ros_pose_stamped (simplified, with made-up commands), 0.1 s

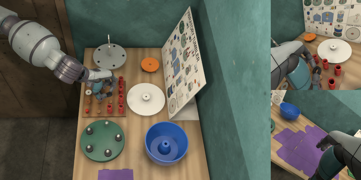R 563 -148 207, 0 -1 -100, 100 0 0, 119, tips 21 -14 152, 30 130 154, 6 130 154. L 726 402 75, 19 -24 -95, -66 -75 6, 10, tips 25 -35 133, 27 -77 136, 9 -55 82. Base. Camera 756 -258 1098, 7 55 -83, 100 -8 3
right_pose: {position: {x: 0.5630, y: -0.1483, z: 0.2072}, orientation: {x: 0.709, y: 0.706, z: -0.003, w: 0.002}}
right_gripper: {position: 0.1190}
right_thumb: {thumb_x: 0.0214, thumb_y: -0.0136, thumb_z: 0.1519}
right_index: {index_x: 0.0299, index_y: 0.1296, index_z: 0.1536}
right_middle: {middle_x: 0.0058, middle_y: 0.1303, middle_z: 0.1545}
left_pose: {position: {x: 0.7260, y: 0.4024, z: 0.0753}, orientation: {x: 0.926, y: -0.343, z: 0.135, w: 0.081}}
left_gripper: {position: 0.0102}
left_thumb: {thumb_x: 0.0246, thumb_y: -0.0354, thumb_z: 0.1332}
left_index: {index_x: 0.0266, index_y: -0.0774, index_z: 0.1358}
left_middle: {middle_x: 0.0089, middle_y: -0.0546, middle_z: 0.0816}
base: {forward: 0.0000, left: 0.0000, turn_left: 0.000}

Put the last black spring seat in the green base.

right_pose: {position: {x: 0.5631, y: -0.1486, z: 0.2071}, orientation: {x: 0.709, y: 0.706, z: -0.003, w: 0.002}}
right_thumb: {thumb_x: 0.0212, thumb_y: -0.0135, thumb_z: 0.1519}
right_index: {index_x: 0.0300, index_y: 0.1295, index_z: 0.1536}
right_middle: {middle_x: 0.0057, middle_y: 0.1302, middle_z: 0.1545}
left_pose: {position: {x: 0.7254, y: 0.3842, z: 0.0759}, orientation: {x: 0.911, y: -0.395, z: 0.103, w: 0.054}}
left_gripper: {position: 0.0000}
left_thumb: {thumb_x: 0.0245, thumb_y: -0.0378, thumb_z: 0.1324}
left_index: {index_x: 0.0273, index_y: -0.0736, index_z: 0.1341}
left_middle: {middle_x: 0.0089, middle_y: -0.0541, middle_z: 0.0818}
base: {forward: 0.0000, left: 0.0001, turn_left: 0.000}
